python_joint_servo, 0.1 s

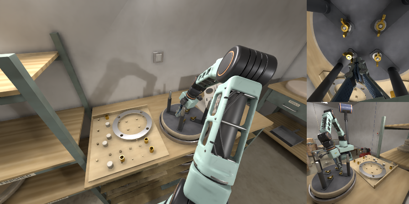R joints 51 39 21 94 6 46 -141, 523 -248 102, 22 21 -95, -95 -20 -26, 0. Torso joints 350. Base. Camera 2 108 680, 75 -25 -61, -31 -95 0
arm.servo_j([0.886, 0.676, 0.373, 1.640, 0.102, 0.800, -2.463])
arm.gripper.move(0.000)
torso.move(0.350)
base.move(0.000, 0.000, 0.000)

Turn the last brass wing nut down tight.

arm.servo_j([0.764, 0.652, 0.313, 1.575, -0.004, 0.894, -2.375])
